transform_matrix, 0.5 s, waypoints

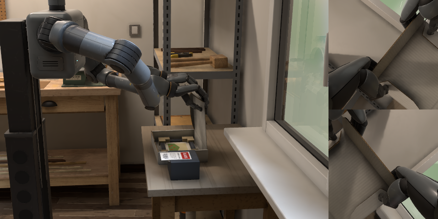R 618 -32 230, 61 -4 -79, 76 30 57, 4, tips 15 35 122, 25 58 123, 6 53 125, -13 53 121. L 588 163 234, 59 18 -78, -80 11 -58, 16, tips 16 -32 121, 25 -65 123, 6 -63 123, -14 -64 121. Base. Camera 446 -1736 699, 1 96 -27, 100 -1 0
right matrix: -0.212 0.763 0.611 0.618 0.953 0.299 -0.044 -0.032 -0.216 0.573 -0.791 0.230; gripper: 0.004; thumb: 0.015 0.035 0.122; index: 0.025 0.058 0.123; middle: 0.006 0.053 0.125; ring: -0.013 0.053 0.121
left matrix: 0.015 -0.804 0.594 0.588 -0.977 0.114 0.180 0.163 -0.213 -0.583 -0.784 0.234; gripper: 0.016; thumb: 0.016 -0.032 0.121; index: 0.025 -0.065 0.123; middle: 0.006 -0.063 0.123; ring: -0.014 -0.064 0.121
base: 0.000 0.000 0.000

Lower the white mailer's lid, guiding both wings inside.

right matrix: -0.211 0.759 0.616 0.619 0.953 0.300 -0.044 -0.032 -0.218 0.577 -0.787 0.228; gripper: 0.000; thumb: 0.016 0.052 0.116; index: 0.024 0.052 0.121; middle: 0.006 0.042 0.119; ring: -0.013 0.050 0.119
left matrix: 0.014 -0.804 0.594 0.590 -0.977 0.115 0.178 0.162 -0.212 -0.583 -0.784 0.232; gripper: 0.000; thumb: 0.017 -0.047 0.118; index: 0.024 -0.053 0.120; middle: 0.006 -0.053 0.122; ring: -0.014 -0.058 0.121
